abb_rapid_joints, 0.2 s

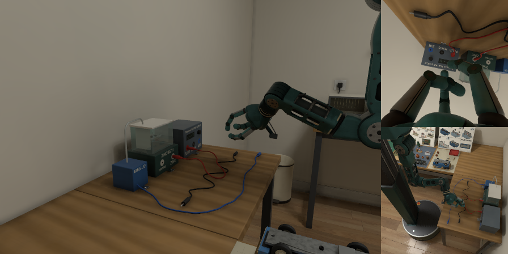R joints 15 -9 122 -42 -78 -56, 453 -186 118, 77 -27 -58, 46 86 22, 25, tips 0 30 106, 14 8 152, -14 8 152. Torso joints 703. Base. Camera 373 749 354, 24 -94 -23, -97 -25 -1
MoveAbsJ [15.5,-8.6,122.4,-41.7,-78.3,-56.2], vmax, fine, tool0;
g_MoveTo 24.7;
Set_thumb [0.0,29.9,106.1];
Set_index [13.9,8.1,151.9];
Set_middle [-13.8,8.0,152.5];
Set_torso [702.5];
Set_base [0.0,0.0,0.0];

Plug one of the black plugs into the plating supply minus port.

MoveAbsJ [8.7,-3.1,114.4,-56.7,-86.1,-62.7], vmax, fine, tool0;
g_MoveTo 24.6;
Set_thumb [0.0,29.3,105.7];
Set_index [13.5,8.6,151.9];
Set_middle [-13.6,8.0,152.5];
